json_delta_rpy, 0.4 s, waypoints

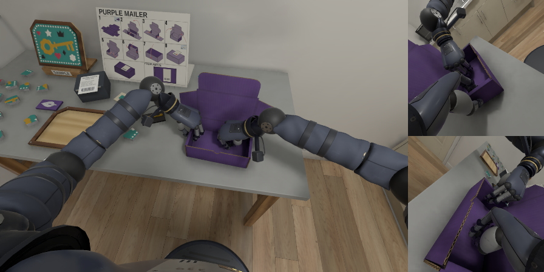R 509 -1 16, 18 -1 -98, 7 100 0, 0, tips 11 40 121, 23 43 123, 6 51 125, -10 42 60, -21 40 54. L 507 136 40, 3 -5 -100, 5 100 -4, 5, tips 16 -37 124, 23 -57 125, 6 -57 124, -10 -44 55, -22 -42 51. Base. Camera 116 14 603, 58 11 -81, 19 -98 0

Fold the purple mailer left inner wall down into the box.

{"right": {"position": {"x": -0.3, "y": -1.9, "z": -10.7}, "rotation": {"roll": -0.4, "pitch": 0.6, "yaw": 0.1}, "thumb": {"thumb_x": 1.8, "thumb_y": 0.8, "thumb_z": -0.2}, "index": {"index_x": 4.2, "index_y": 9.2, "index_z": 3.4}, "middle": {"middle_x": -0.1, "middle_y": -1.0, "middle_z": -0.5}, "ring": {"ring_x": -0.1, "ring_y": -0.1, "ring_z": 0.1}, "little": {"little_x": 0.5, "little_y": 0.1, "little_z": 0.0}}, "left": {"position": {"x": -0.4, "y": 0.7, "z": -20.7}, "rotation": {"roll": 0.4, "pitch": 1.6, "yaw": 0.0}, "grip": 0.00, "thumb": {"thumb_x": 0.1, "thumb_y": -0.5, "thumb_z": -0.6}, "index": {"index_x": -0.6, "index_y": 0.6, "index_z": 0.0}, "middle": {"middle_x": 0.4, "middle_y": 0.6, "middle_z": -0.5}, "ring": {"ring_x": 0.1, "ring_y": 0.3, "ring_z": 0.3}, "little": {"little_x": 0.5, "little_y": -0.1, "little_z": 0.5}}}
